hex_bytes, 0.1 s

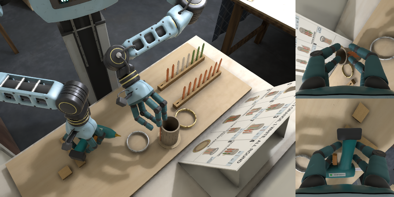R -218 704 318, -7 99 -11, -96 -4 26, 29, tips 19 -15 131, 19 31 131, -19 28 131, -19 -35 131. L 8 631 354, 52 61 -60, -71 70 9, 18, tips 19 17 131, 19 -17 131, -19 -17 131, -19 17 131. Base. Camera 777, -2 82 57, 100 3 0

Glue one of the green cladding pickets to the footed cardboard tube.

803803802800800800E0480080080080080080080080080080080080070C7CB784735839825E518007D37F38008507E78008497ED8007A37E7800800800
